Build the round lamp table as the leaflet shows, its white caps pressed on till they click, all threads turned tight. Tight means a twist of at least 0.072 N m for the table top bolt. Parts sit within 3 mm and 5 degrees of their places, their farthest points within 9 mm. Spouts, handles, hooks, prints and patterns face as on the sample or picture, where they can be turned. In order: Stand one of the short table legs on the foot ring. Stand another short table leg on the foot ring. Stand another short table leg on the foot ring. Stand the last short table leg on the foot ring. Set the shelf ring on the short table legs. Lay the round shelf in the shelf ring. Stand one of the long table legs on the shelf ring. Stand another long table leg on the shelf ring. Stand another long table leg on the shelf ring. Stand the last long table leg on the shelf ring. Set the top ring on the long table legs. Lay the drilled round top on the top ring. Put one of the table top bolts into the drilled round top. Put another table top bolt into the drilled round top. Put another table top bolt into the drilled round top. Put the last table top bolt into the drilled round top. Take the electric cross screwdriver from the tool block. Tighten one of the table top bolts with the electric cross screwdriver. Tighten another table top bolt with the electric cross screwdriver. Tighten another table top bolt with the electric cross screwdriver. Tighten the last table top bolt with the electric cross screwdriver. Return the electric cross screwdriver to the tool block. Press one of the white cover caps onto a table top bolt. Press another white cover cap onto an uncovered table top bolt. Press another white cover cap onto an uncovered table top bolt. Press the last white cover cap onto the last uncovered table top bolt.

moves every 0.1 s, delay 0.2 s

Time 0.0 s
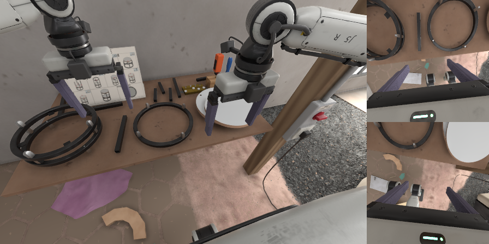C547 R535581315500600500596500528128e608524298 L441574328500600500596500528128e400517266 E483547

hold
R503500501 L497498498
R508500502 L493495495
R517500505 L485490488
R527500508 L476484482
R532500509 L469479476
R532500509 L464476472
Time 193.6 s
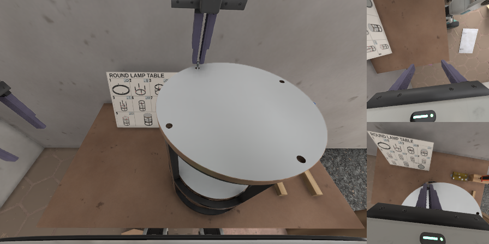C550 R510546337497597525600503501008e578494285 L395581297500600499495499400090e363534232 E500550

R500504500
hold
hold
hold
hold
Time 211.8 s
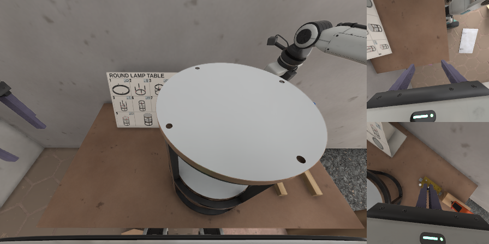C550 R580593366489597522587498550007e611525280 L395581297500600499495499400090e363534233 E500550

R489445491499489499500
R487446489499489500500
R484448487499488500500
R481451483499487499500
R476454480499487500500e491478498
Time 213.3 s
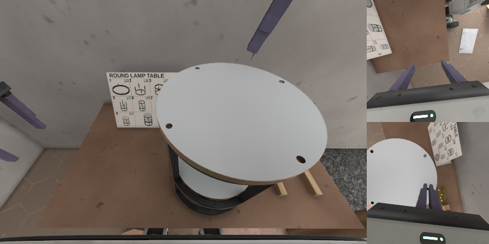C550 R536534326479597508534499594007e602498275 L395581297500600499495499400090e363534233 E500550

R458498461500489502500e488491502
R458499460500490502500e487490502
R458501460499490502500e484491504
R458503460499490502500
R459504461500490502500
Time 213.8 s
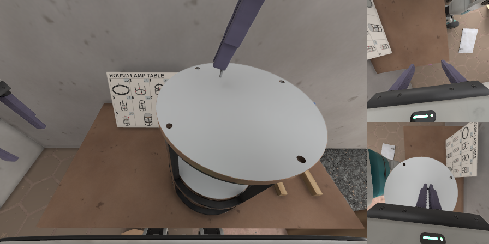C550 R512533304476597504515500599007e595494277 L395581297500600499495499400090e363534233 E500550

R461506463500491502500
R468510470500493502500
R476513477500494502500e486497504
R486513486e493499502
R494512494e497502502
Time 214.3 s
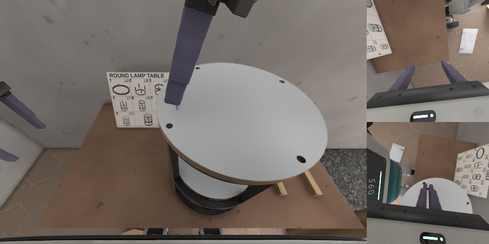C550 R494538286473596501500499600007e585491280 L395581297500600499495499400090e363534233 E500550

R498509499499499500500e500503503
R500505500
R500502500500500500500
hold
hold
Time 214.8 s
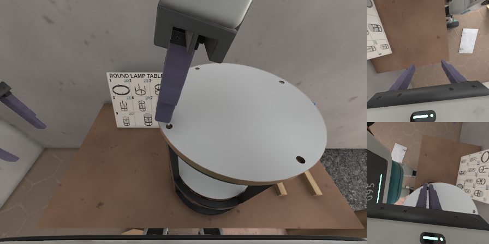C550 R492542284473596499498500600007e584491281 L395581297500600499495499400090e363534232 E500550

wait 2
R500502501499500499500
R500503501498500499500
R500505501497500499500
R500507501498500499500
R500508500499500499500
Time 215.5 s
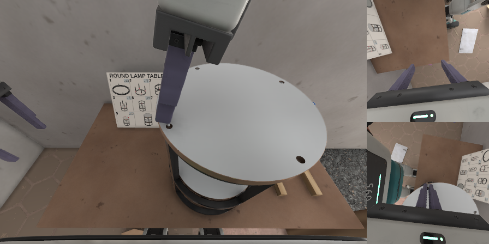C550 R492543285474596497498503600007e583492282 L395581297500600499495499400090e363534232 E500550

R500508500
R500508500
R500508500
R500506500
R500503500
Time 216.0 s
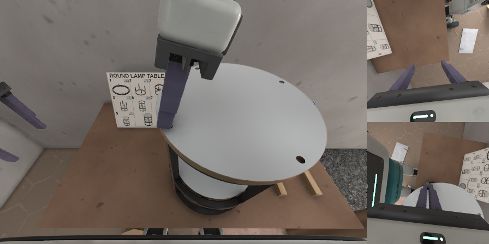C550 R492547285475597496498504600007e583494283 L395581297500600499495499400090e363534232 E500550

R500501500
hold
hold
R500500500500500500513
hold
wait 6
